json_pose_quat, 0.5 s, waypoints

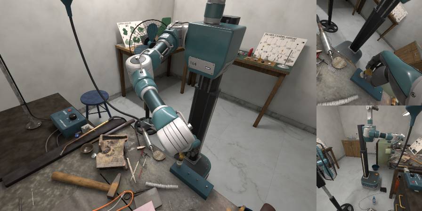R 426 166 898, -1 1 -100, -99 -17 1, 16, tips 16 32 124, 21 61 125, 4 65 125, -13 61 122, -28 63 109. Base. Camera 765 335 1371, -62 -53 -58, -68 74 5
{"arm": {"position": [0.426, 0.166, 0.898], "rotation": [0.000, -0.765, 0.644, 0.008], "gripper": 0.016, "thumb": [0.016, 0.032, 0.124], "index": [0.021, 0.061, 0.125], "middle": [0.004, 0.065, 0.125], "ring": [-0.013, 0.061, 0.122], "little": [-0.028, 0.063, 0.109]}, "base": [0.000, 0.000, 0.000]}

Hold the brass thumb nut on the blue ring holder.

{"arm": {"position": [0.422, 0.167, 0.897], "rotation": [0.008, -0.481, 0.877, 0.012], "gripper": 0.001, "thumb": [0.016, 0.047, 0.119], "index": [0.020, 0.058, 0.124], "middle": [0.004, 0.062, 0.124], "little": [-0.028, 0.064, 0.109]}}
